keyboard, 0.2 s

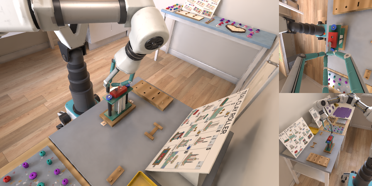R -73 409 471, -39 87 31, 30 44 -85, 6, tips 0 -9 200, 9 5 200, -8 5 200. Base. Camera 637, 7 69 72, 100 -10 0

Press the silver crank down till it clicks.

> d3 w3 q5 l4 x6 thumb 0 4 0 index -3 -2 0 middle 3 -2 0
